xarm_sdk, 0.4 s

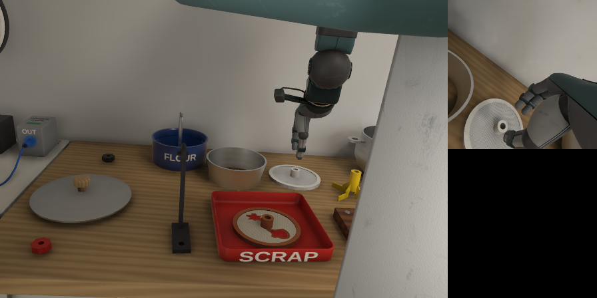R 476 -204 78, -1 0 -100, 88 -47 -1, 37, tips 16 21 124, 24 73 125, 7 73 125. Camera -205 274 384, 86 -36 -37, -36 -93 9
arm.set_servo_cartesian([476.2, -203.9, 77.9, -179.7, 0.1, 62.2])
arm.set_gripper_position(330)
arm.move_thumb(15.6, 20.7, 124.2)
arm.move_index(23.7, 73.0, 125.2)
arm.move_middle(6.6, 72.8, 125.0)

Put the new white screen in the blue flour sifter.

arm.set_servo_cartesian([476.7, -205.5, 67.8, -180.2, 0.1, 61.8])
arm.set_gripper_position(326)
arm.move_thumb(15.5, 20.7, 124.1)
